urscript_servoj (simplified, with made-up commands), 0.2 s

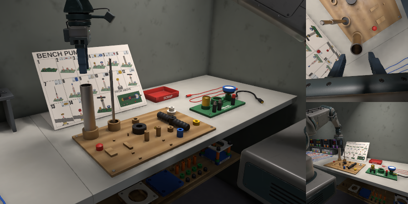R joints -25 54 14 49 -11 78 -28, 643 347 237, 0 0 -100, -90 44 0, 51. Torso joints 541. Base. Camera -61 591 386, 77 -54 -34, -58 -81 0
servoj([-0.4416, 0.9414, 0.2364, 0.8531, -0.1991, 1.3626, -0.4875])
rq_move(137)
set_torso([0.541])
set_base([0.000, 0.000, 0.0000])

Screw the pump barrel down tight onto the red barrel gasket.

servoj([-0.4364, 0.9582, 0.2327, 0.9147, -0.2017, 1.2807, -0.4804])
set_base([0.000, 0.000, -0.0006])
